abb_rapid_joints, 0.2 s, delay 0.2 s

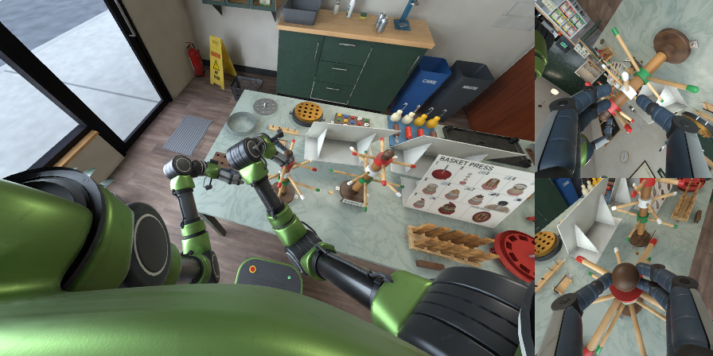R joints -50 23 105 -51 -90 164, 530 25 350, 35 -67 -65, -88 -47 1, 28, tips 0 -22 144, 12 24 146, -12 22 146. L joints 29 -5 120 45 -95 -130, 444 199 259, 11 -93 -35, 70 32 -63, 34, tips 0 26 145, 12 -25 147, -12 -25 147. Torso joints 729. Base. Camera 99 16 898, 49 10 -87, 20 -98 0
T_ROB_R: MoveAbsJ [-49.6,22.5,104.9,-50.8,-90.4,164.3], vmax, fine, tool0;
T_ROB_R: g_MoveTo 27.7;
T_ROB_R: Set_thumb [0.0,-21.6,144.3];
T_ROB_R: Set_index [11.5,24.0,146.0];
T_ROB_R: Set_middle [-11.5,22.4,145.7];
T_ROB_L: MoveAbsJ [29.4,-5.3,120.0,45.1,-94.7,-129.9], vmax, fine, tool0;
T_ROB_L: g_MoveTo 33.8;
T_ROB_L: Set_thumb [0.0,25.8,145.3];
T_ROB_L: Set_index [11.5,-25.2,146.8];
T_ROB_L: Set_middle [-11.5,-25.0,146.6];
Set_torso [729.0];
Set_base [0.0,0.0,0.0];

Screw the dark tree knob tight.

T_ROB_R: MoveAbsJ [-49.8,22.6,105.1,-51.0,-90.3,164.4], vmax, fine, tool0;
T_ROB_R: g_MoveTo 30.0;
T_ROB_R: Set_thumb [0.0,-23.6,144.6];
T_ROB_R: Set_index [11.5,25.8,146.1];
T_ROB_R: Set_middle [-11.5,24.2,145.9];
T_ROB_L: Set_thumb [0.0,25.5,145.2];
T_ROB_L: Set_index [11.5,-25.3,146.7];
T_ROB_L: Set_middle [-11.5,-25.5,146.6];
Set_base [0.0,-0.1,0.0];
